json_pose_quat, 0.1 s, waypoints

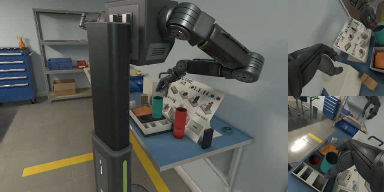R 247 34 1021, -29 7 -96, 22 98 0, 81, tips 13 -8 104, 17 85 106, 3 87 105, -11 88 102, -23 83 88. L 382 329 1122, 11 -17 -98, -53 82 -20, 27, tips 13 -19 104, 20 -59 106, 5 -59 105, -8 -34 55, -18 -33 50. Base. Camera -456 -608 1357, 62 70 -36, 75 -66 3
{"right": {"position": [0.247, 0.034, 1.021], "rotation": [0.148, -0.110, -0.983, -0.017], "gripper": 0.081, "thumb": [0.013, -0.008, 0.104], "index": [0.017, 0.085, 0.106], "middle": [0.003, 0.087, 0.105], "ring": [-0.011, 0.088, 0.102], "little": [-0.023, 0.083, 0.088]}, "left": {"position": [0.382, 0.329, 1.122], "rotation": [0.027, -0.281, 0.955, -0.097], "gripper": 0.027, "thumb": [0.013, -0.019, 0.104], "index": [0.020, -0.059, 0.106], "middle": [0.005, -0.059, 0.105], "ring": [-0.008, -0.034, 0.055], "little": [-0.018, -0.033, 0.050]}, "base": [0.000, 0.000, 0.000]}

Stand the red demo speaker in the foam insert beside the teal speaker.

{"right": {"position": [0.256, -0.025, 1.046], "rotation": [0.094, -0.005, -0.996, 0.007], "thumb": [0.013, -0.009, 0.104], "index": [0.017, 0.087, 0.105], "middle": [0.003, 0.088, 0.105], "ring": [-0.011, 0.087, 0.102], "little": [-0.023, 0.087, 0.086]}, "left": {"position": [0.382, 0.328, 1.122], "rotation": [0.026, -0.278, 0.955, -0.096], "gripper": 0.028, "little": [-0.018, -0.033, 0.049]}, "base": [0.000, -0.001, -0.001]}
